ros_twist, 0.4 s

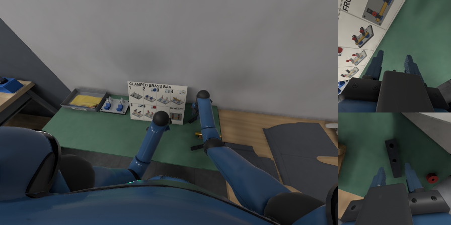R 620 -125 887, 0 0 -100, 72 70 0, 46. L 457 91 963, 35 1 -94, -85 -42 -32, 51. Base. Head 9 54. Camera 102 11 1621, 58 9 -81, 15 -99 0

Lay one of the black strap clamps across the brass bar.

right_twist: {linear: {x: 0.001, y: 0.000, z: -0.009}, angular: {x: 0.00, y: 0.00, z: 0.00}}
right_gripper: {position: 0.046}
left_twist: {linear: {x: 0.000, y: 0.000, z: 0.000}, angular: {x: 0.00, y: 0.00, z: 0.00}}
left_gripper: {position: 0.051}
cmd_vel: {linear: {x: 0.000, y: 0.000}, angular: {z: 0.000}}
head: {pan: 0.00, tilt: 0.00}
